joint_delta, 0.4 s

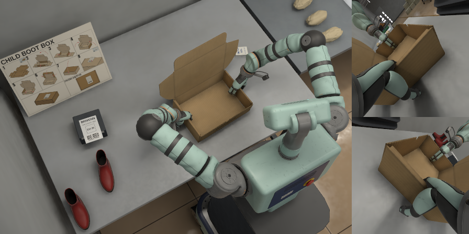R joints 108 46 -136 93 -22 29 80, 471 -165 27, 1 -18 -98, -8 98 -18, 35, tips 13 18 104, 18 66 106, 3 66 106. L joints 105 51 -135 101 -1 18 70, 448 149 24, 0 3 -100, -8 100 3, 31, tips 13 -18 105, 18 -62 105, 3 -62 105. Torso joints 229. Base. Camera -154 592 1696, 35 -23 -91, -49 -87 3

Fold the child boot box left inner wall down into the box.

R485516516495499509480483t500500500i499487498m501486496 L495491492495500491503485t500500500i500509498m501509497 B500500500
